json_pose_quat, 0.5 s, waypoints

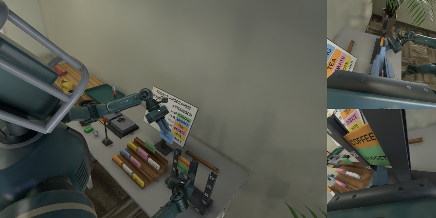R 564 38 109, 58 73 -37, 70 -68 -23, 0. L 538 169 304, 22 -72 -66, -96 -29 1, 11. Base. Camera 135 -445 897, 44 72 -54, 87 -48 6
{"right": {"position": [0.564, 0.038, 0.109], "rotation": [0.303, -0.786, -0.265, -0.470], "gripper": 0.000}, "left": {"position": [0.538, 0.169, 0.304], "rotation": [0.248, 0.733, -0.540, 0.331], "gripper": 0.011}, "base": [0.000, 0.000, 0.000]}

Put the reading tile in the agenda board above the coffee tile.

{"right": {"position": [0.564, 0.037, 0.109], "gripper": 0.001}, "left": {"position": [0.554, 0.058, 0.321], "rotation": [0.246, 0.733, -0.541, 0.331], "gripper": 0.000}}
